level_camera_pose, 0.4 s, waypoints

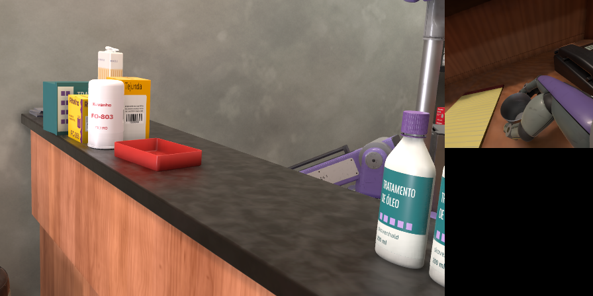R 42 691 1789, 10 57 -81, -99 0 -12, 54, tips 16 11 123, 21 82 123, 4 77 124, -13 74 119, -27 76 107. Camera 1520, 1 19 98, 100 -5 0
R511673697510557419401500488054t500500500i500500500m500500500r500500500l500500500

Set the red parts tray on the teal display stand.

R511673697510557419401500488073t500493499i500510499m500513499r500517500l500513496
